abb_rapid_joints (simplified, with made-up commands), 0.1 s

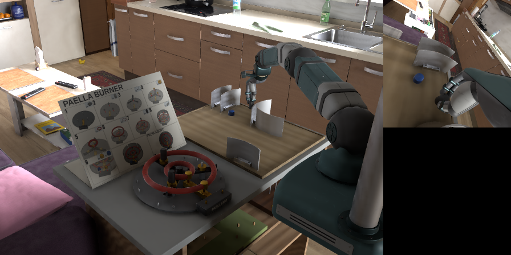R joints 37 74 36 40 0, 681 -447 79, -11 8 -99, 79 -60 -14, 14, tips 15 31 124, 25 58 125, 6 61 125. Torso joints 653. Base. Camera -238 819 751, 63 -62 -46, -70 -72 1
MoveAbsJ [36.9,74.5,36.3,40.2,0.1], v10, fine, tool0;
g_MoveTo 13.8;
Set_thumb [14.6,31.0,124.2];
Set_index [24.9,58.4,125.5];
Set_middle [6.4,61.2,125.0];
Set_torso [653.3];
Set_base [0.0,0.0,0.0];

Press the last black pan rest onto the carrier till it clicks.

MoveAbsJ [36.6,67.4,41.8,41.9,-0.1], v300, fine, tool0;
g_MoveTo 0.1;
Set_thumb [16.6,44.9,120.3];
Set_index [23.0,50.5,122.8];
Set_middle [6.0,54.4,122.3];
